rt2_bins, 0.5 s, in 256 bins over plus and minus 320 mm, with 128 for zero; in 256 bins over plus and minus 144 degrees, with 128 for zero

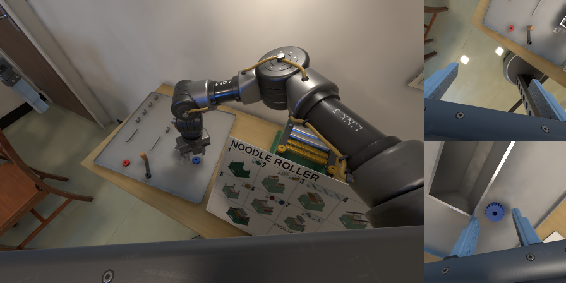R 475 43 50, 0 0 -100, 35 -94 0, 51. L 421 400 396, 0 0 -100, -17 -98 0, 110. Base. Head -3 56. Camera 121 -4 665, 56 -3 -83, -5 -100 0

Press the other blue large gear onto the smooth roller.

0 127 128 119 128 128 128 137 128 128 128 128 128 128 0 128 128 128 128 128
